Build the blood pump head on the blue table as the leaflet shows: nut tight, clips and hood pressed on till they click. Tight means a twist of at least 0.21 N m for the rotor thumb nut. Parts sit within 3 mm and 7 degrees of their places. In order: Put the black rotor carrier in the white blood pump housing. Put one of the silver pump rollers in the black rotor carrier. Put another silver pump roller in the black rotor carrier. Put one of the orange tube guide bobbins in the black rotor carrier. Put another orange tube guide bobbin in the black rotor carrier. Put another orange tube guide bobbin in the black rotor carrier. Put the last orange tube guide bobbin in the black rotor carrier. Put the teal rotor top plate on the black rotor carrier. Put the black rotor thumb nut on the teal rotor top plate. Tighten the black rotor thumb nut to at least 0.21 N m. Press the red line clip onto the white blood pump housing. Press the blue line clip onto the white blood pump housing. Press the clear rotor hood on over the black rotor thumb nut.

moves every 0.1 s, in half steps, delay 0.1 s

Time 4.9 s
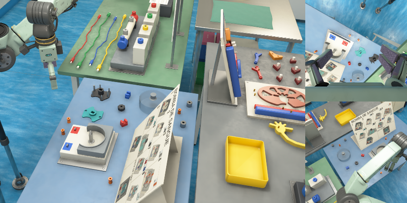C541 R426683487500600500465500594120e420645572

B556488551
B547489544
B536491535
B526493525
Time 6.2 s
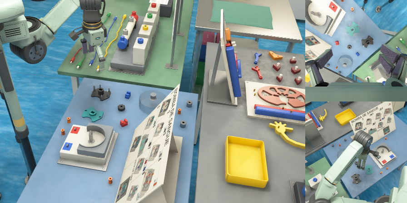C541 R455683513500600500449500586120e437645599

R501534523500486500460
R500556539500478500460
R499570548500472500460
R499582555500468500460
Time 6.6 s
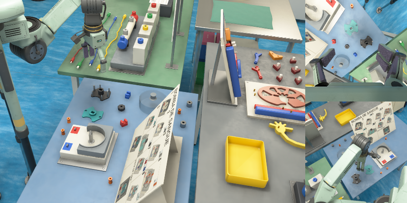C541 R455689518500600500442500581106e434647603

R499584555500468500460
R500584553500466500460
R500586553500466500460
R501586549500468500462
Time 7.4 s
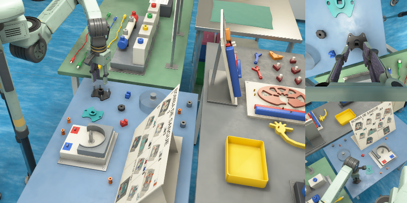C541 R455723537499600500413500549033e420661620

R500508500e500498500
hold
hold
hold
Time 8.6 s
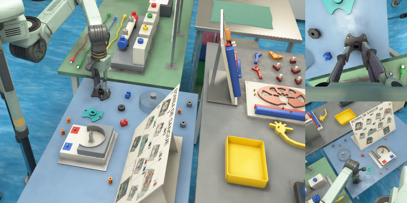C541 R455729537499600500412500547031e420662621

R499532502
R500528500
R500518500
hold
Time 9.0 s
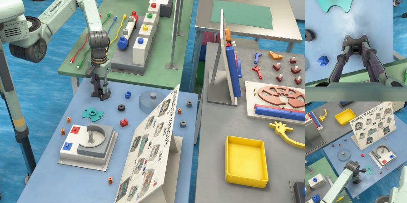C541 R455736537499600500412500547031e421664621

hold
hold
R500500500501500498468
hold
hold
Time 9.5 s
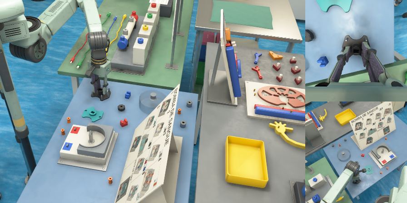C541 R455736537500600500412500547029e421664621

hold
hold
hold
hold
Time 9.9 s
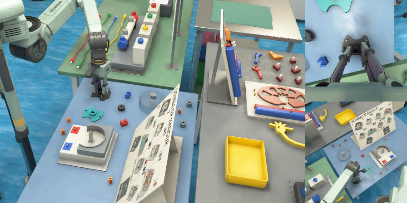C541 R455736537500600500412500547024e422664621

hold
R499488497500502500500
R499468494500506500500
R501448477500516500500
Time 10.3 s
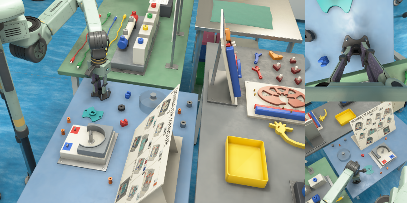C541 R455734537500600500412500548024e422664621

R502440448500528500500
R501438423499538502500
R502446412499540502500e586496438
R503450410500540500500e595512429
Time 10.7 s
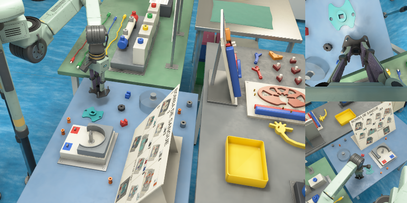C541 R455722526500600500424500565024e429659614

R503454407500540500500e590504418
R502458405500540500500
R502460402500540500500
R502462402498542499500
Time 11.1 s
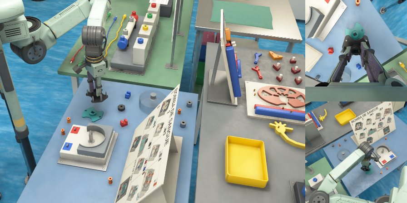C541 R455713506500600501446499584024e447659598

R502464402497542501500
R503466400498540499500
R503468400498540499500
R502474397498540499500
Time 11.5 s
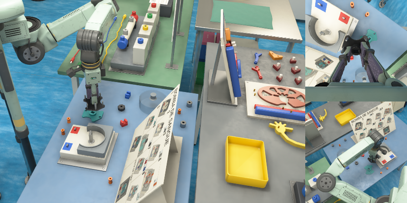C541 R456706486500600501472499596024e458656578

R502480397500540500500
R502494402498540499500
R501512406498540499500
R502528429498532499500
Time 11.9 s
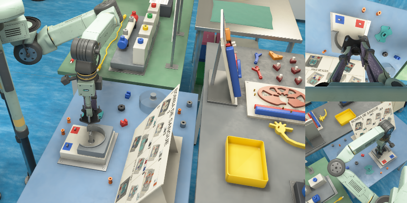C541 R456703465500600501501499600024e464655556

R503540461498522499500
R502536487498512499500
R501520498
hold
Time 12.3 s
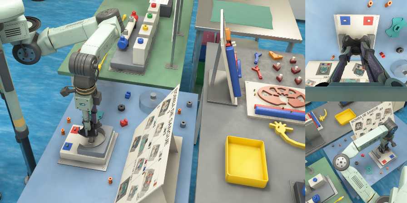C541 R456710457500600500515500599024e467659546

R501500503
hold
hold
R500500500
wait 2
R502506501
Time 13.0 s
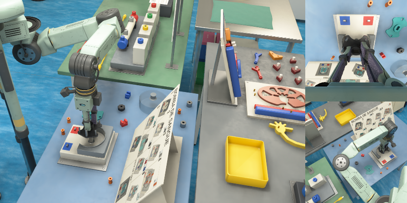C541 R456710458500600500515500599024e467660547

R502514501
R501522503
R499526502
R500526500
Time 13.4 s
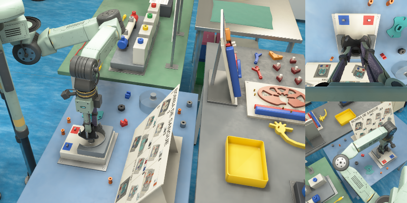C541 R456713458500600500515500599024e467661547

R500528500
R500534500
R500538500
R500540500
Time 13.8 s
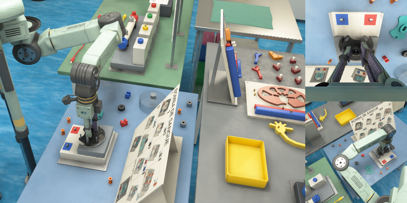C541 R456720458500600500515500599024e468664547

R500536500
R500522500
R500508500
hold
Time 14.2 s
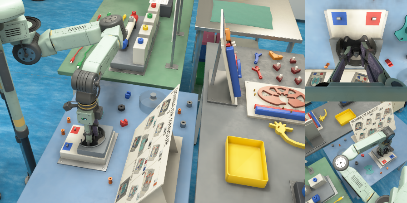C541 R456726458500600500515500599024e469667547

hold
R500500500500502500500
R500502500500506500500
R500504500500508500500
R500504500500506500500
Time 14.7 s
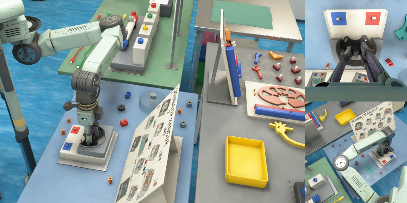C541 R456726458500600500518500598024e469667547

R500502500500504500500
hold
hold
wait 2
R500500500500500500510
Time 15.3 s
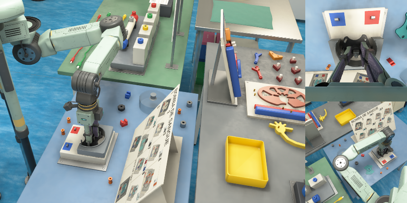C541 R456726458500600500520500598024e469668547

R500500500500500500507
hold
hold
R500488500
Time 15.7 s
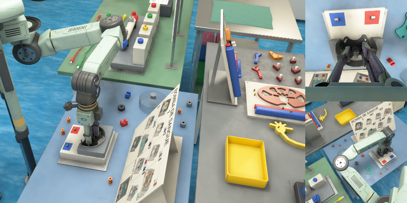C541 R456726458500600500520500598031e469668547

R500466500
R500438507500498500500
R502414518
R508410542500496500500
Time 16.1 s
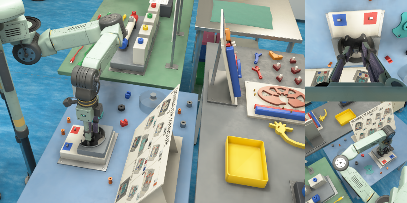C541 R456720458500600500520500598031e469665548

R513420569500496500500
R520436591502494501500
R526450600502494501500
R535464601502494501500
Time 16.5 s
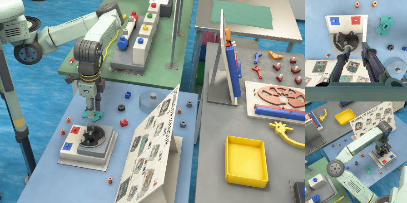C541 R459703471501600500517500599031e465658560

R545474608502496501500
R552484601502496501500
R563490596500494500500
R573500588502494501500e472514566
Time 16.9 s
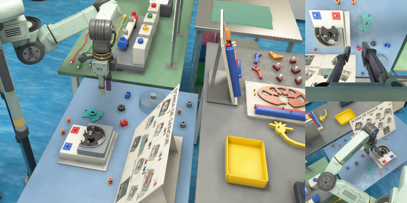C541 R467697492500600500514500599031e459660579

R583508581502494501500e467492552
R591518565503494499500e476490532
R602524550501494498500
R608532533501496498500
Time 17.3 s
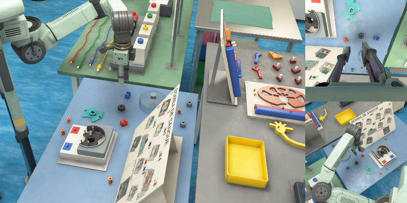C541 R484698508499600500509500600031e454660590

R611538515501496498500
R607542496501494498500
R606544483501494498500
R603546473499494497500
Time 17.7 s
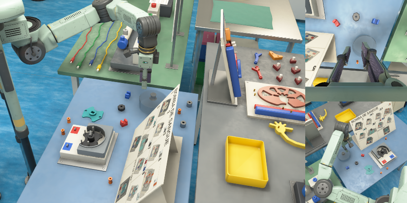C541 R506705512499600500506500600031e458665585

R600548464499494497500
R598550456
R597552447502496497500
R589552444501494496500
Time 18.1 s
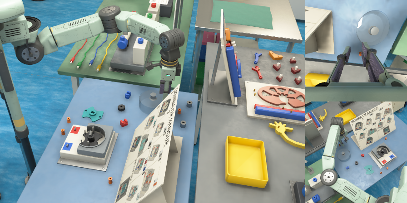C541 R527714506498600500502500600031e466670570

R582554440501494496500
R568554447
R542548463501498498500
R521534480499498497500
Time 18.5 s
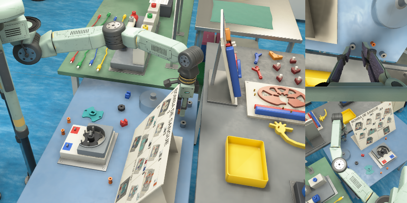C541 R543725495499600500499500600031e471676548

R508518491
R503506495
hold
hold
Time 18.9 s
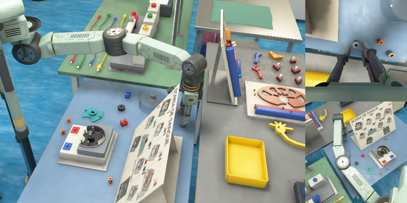C541 R546729493499600500498500600031e472679543

hold
hold
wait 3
R496512499
R490524500
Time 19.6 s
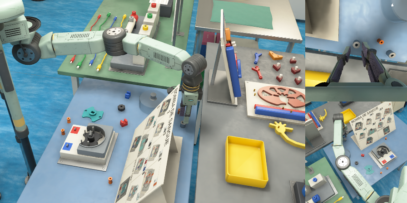C541 R546730493500600500498500600031e472678544

R492532502
R497530501
R500520500
hold
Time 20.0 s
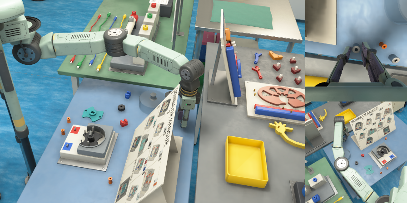C541 R544736493500600500498500600031e472681546

hold
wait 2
R500500500500500500469
hold
hold
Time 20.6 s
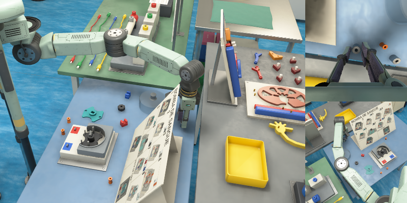C541 R544736493500600500498500600029e472682546

hold
hold
hold
hold
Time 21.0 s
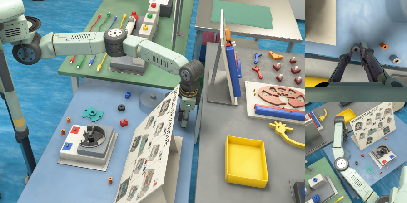C541 R544736493500600500498500600021e472682546

hold
R500496500
R496482502500496500500
R487464508500494500500
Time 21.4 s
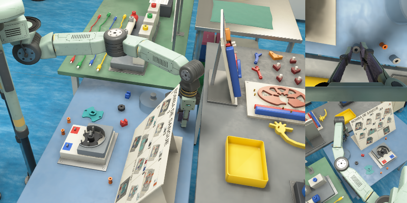C541 R544735493500600500498500600021e472681546

R461454525500486500500
R434452540500480500500
R415456551500474500500
R407458548499472502500
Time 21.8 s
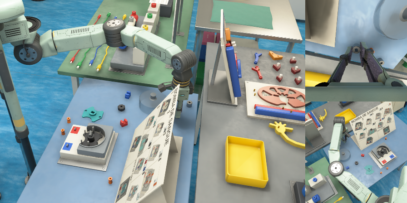C541 R535727498501600500487500599021e470677558

R401460542501472503500
R400460533499472504500
R398462525499472504500
R394460520501472503500
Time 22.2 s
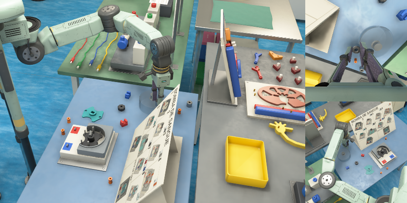C541 R515718506501600500467501595021e464671577

R392460509501472503500
R392460499501472503500
R396462485501472503500
R398462472501472503500
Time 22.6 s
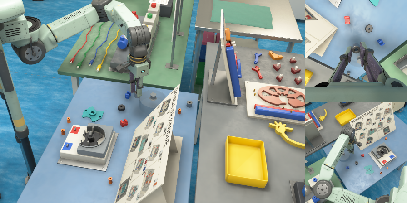C541 R494710508501600500450500586021e456665588

R404464456501472503500
R410468444499472502500
R418472429499472502500
R424474417499472502500e527484436
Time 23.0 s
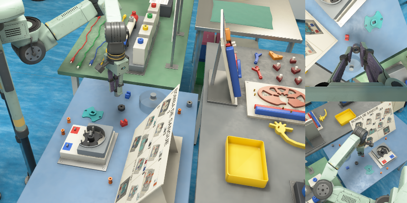C541 R474704499501600501433500575021e454656587

R435480407499472502500e535494420
R446486402499472502500e538502409
R454492396499472502500e534500400
R461500394499472502500e529502397
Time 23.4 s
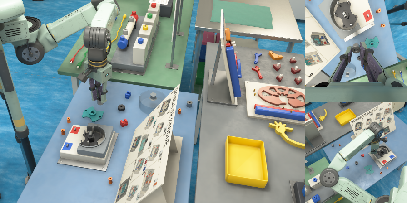C541 R462700480500600501420500560021e459653571

R471512393499472502500e529516394
R476522394498472499500e522520394
R486540403498474499500
R491554421498476499500
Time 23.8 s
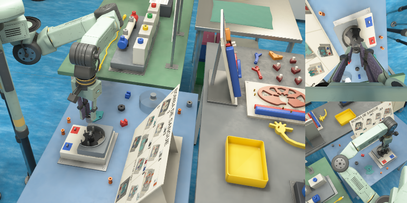C541 R456703458500600501410499543021e465656549

R497556452498482499500
R500548476498488499500
R502528494
R502512501
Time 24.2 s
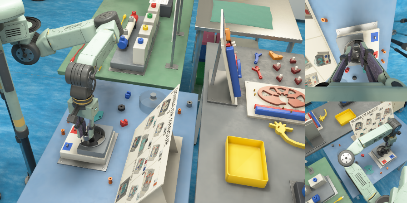C541 R455713449500600501405500532021e466658538

R502502501
hold
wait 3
R503502499
R506504499
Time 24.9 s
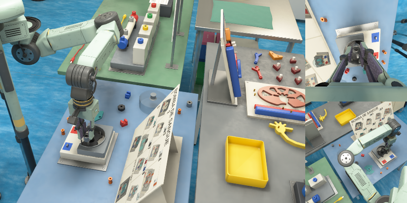C541 R455714449500600501405500532021e467659538

R504508501
R502512501
R500516500
R500518500
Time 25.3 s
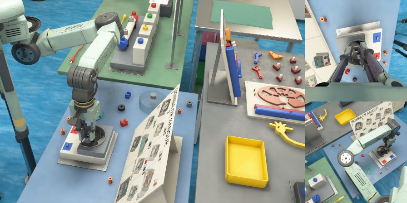C541 R456716449500600500405500532021e467660538

R500518500
R500520500
R500520500
R500518500
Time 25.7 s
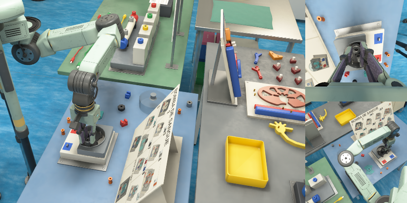C541 R456720449500600501405500532021e467662538

R500512500
hold
hold
hold
R500500500500500500510
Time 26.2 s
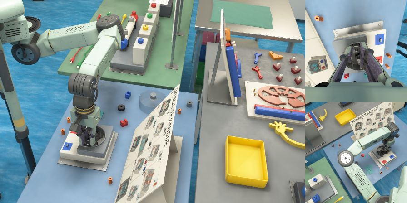C541 R456722449500600500405500532021e468663538

hold
hold
hold
hold
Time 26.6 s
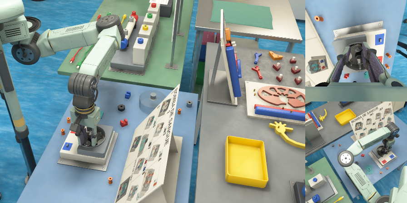C541 R456722449500600500405500532031e468663538

hold
R500488500
R502466501
R510442514500504500500
R528426534500510500500
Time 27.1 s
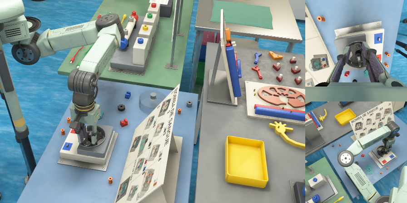C541 R456718449500600500405500532031e467662538

R547430556500512500500
R564450573500512500500
R576472581500512500500
R580488581500512500500
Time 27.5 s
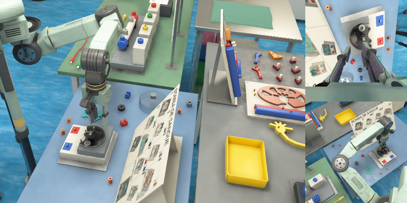C541 R466705461500600500408500540031e466657549

R583498584502512501500
R585504582502514501500
R585510577500514500500
R586512576501512498500
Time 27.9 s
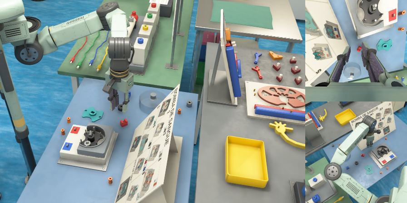C541 R483705478499600500413500548031e465661563

R589516575501512498500
R589518572501512498500
R591522572501512498500
R589522568501512498500
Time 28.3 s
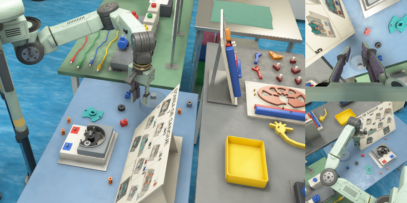C541 R502708493499600500417500556031e464666572

R590524566501514498500
R593526563501514498500
R592528560500512500500
R596530561500512500500
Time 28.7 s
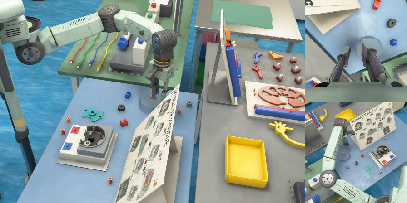C541 R521713507499600500423499564031e464670575

R594532557499512497500
R595534555501512496500
R594536550502512497500
R592540546501512498500
